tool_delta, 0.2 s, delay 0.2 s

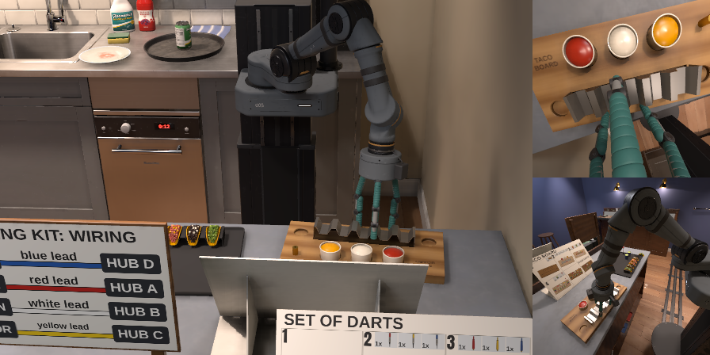R 244 991 1549, -6 98 -19, -94 -12 -32, 79. Base. Camera 1917, -1 48 88, 100 3 0

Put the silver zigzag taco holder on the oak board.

R498498502502501500491 B500500500
